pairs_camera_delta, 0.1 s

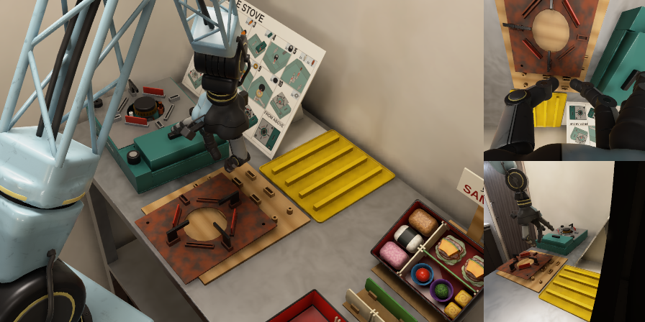R -41 -7 1225, -1 67 74, -67 -56 49, 20, tips 0 -23 176, 30 125 157, 0 21 178, -30 124 157. Camera 969, 1 -74 -68

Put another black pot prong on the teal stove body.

position x=+18 y=+34 z=-2 rotation rx=-0.3 ry=+3.3 rz=+2.7 thumb thumb_x=+0 thumb_y=+0 thumb_z=+0 index index_x=+0 index_y=-1 index_z=+1 middle middle_x=+0 middle_y=+0 middle_z=+0 ring ring_x=+0 ring_y=+0 ring_z=+0
